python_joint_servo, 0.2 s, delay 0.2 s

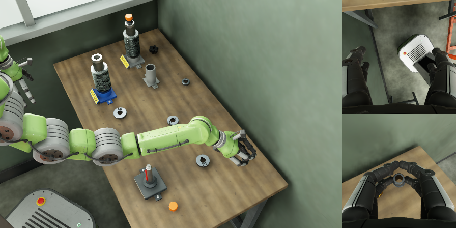R joints 46 32 15 48 151 53 -85, 555 -761 857, 39 -67 -63, -87 -50 0, 0, tips 19 -6 146, 18 7 147, -18 17 147, -18 -19 146. L joints -1 -56 85 89 72 -146 115, 362 139 899, 8 -21 -98, -64 -76 11, 126, tips 18 74 147, 18 -74 147, -18 -74 147, -18 74 147. Torso joints 672. Camera -156 -838 1934, 54 31 -79, 50 -87 0
right.servo_j([0.808, 0.556, 0.267, 0.831, 2.638, 0.923, -1.476])
right.gripper.move(0.000)
right.move_thumb(0.019, -0.006, 0.146)
right.move_index(0.018, 0.007, 0.147)
right.move_middle(-0.018, 0.017, 0.147)
right.move_ring(-0.018, -0.019, 0.146)
left.servo_j([-0.017, -0.985, 1.484, 1.554, 1.251, -2.554, 2.015])
left.gripper.move(0.126)
left.move_thumb(0.018, 0.074, 0.147)
left.move_index(0.018, -0.074, 0.147)
left.move_middle(-0.018, -0.074, 0.147)
left.move_ring(-0.018, 0.074, 0.147)
torso.move(0.672)

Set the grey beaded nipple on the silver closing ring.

right.servo_j([0.737, 0.265, 0.483, 1.125, 2.648, 1.171, -1.676])
right.move_thumb(0.019, -0.003, 0.145)
right.move_index(0.018, 0.002, 0.145)
right.move_middle(-0.018, 0.013, 0.145)
right.move_ring(-0.018, -0.015, 0.145)
